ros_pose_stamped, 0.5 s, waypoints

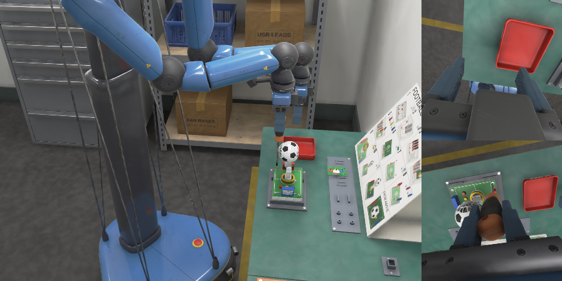R 419 205 211, 0 0 -100, -60 80 0, 33. L 342 409 114, 0 0 -100, 59 -81 0, 82. Base. Camera 1123 -775 1045, -57 56 -60, 72 70 -3
right_pose: {position: {x: 0.4192, y: 0.2047, z: 0.2108}, orientation: {x: 0.314, y: -0.950, z: 0.001, w: 0.001}}
right_gripper: {position: 0.0333}
left_pose: {position: {x: 0.3421, y: 0.4085, z: 0.1141}, orientation: {x: -0.951, y: -0.311, z: 0.000, w: 0.002}}
left_gripper: {position: 0.0825}
base: {forward: 0.0000, left: 0.0000, turn_left: 0.000}

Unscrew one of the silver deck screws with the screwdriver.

right_pose: {position: {x: 0.4169, y: 0.2065, z: 0.2111}, orientation: {x: -0.271, y: -0.963, z: 0.001, w: 0.001}}
right_gripper: {position: 0.0000}
left_pose: {position: {x: 0.3420, y: 0.4085, z: 0.1141}, orientation: {x: -0.951, y: -0.311, z: 0.000, w: 0.002}}
base: {forward: 0.0000, left: 0.0001, turn_left: 0.000}
